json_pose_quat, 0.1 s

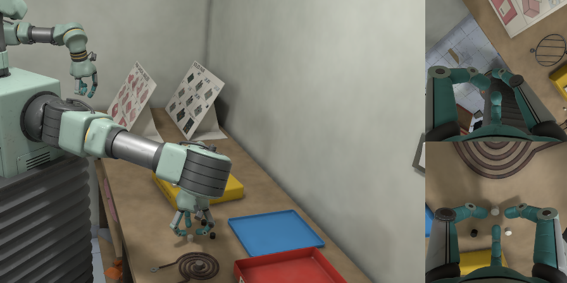R 279 -431 30, 0 0 -100, -24 97 0, 33, tips 0 -24 132, 21 12 132, -21 12 133. L 536 216 239, 26 0 -97, 68 -71 18, 10, tips 0 -1 147, 16 -9 108, -17 -9 108. Base. Camera -585 -945 756, 81 44 -40, 50 -86 8
{"right": {"position": [0.279, -0.431, 0.030], "rotation": [0.000, -0.119, 0.993, 0.001], "gripper": 0.033, "thumb": [0.000, -0.024, 0.132], "index": [0.021, 0.012, 0.132], "middle": [-0.021, 0.012, 0.133]}, "left": {"position": [0.536, 0.216, 0.239], "rotation": [0.050, 0.916, 0.380, 0.119], "gripper": 0.010, "thumb": [0.000, -0.001, 0.147], "index": [0.016, -0.009, 0.108], "middle": [-0.017, -0.009, 0.108]}, "base": [0.000, 0.000, 0.000]}

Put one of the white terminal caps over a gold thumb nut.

{"right": {"position": [0.279, -0.430, 0.022], "gripper": 0.029, "thumb": [0.000, -0.021, 0.132], "index": [0.018, 0.010, 0.132], "middle": [-0.018, 0.010, 0.133]}, "left": {"index": [0.016, -0.010, 0.109]}}
